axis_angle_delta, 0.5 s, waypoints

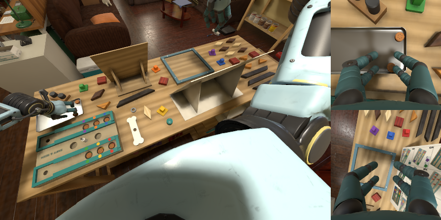R 544 -531 292, 6 -34 -94, -98 -17 0, 32, tips 19 -24 131, 19 24 131, -19 24 131, -19 -24 131. L 599 295 39, 43 0 -90, 0 -100 0, 32, tips 19 24 131, 19 -24 131, -19 -24 131, -19 24 131. Base. Camera 112 -31 557, 42 -23 -88, -47 -88 0

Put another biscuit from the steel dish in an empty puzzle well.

right position: 0.0 0.0 0.0; gripper: 3.3; thumb: 0.0 0.0 0.0; index: 0.0 0.0 0.0; middle: 0.0 0.0 0.0; ring: 0.0 0.0 0.0
left position: 0.0 -1.2 0.7; rotation: 0.73 0.55 0.40 0.1; gripper: 3.2; thumb: 0.0 -0.1 -0.1; index: 0.0 0.0 0.0; middle: 0.0 0.0 0.0; ring: 0.0 0.0 0.0
base: 0.0 0.0 0.0
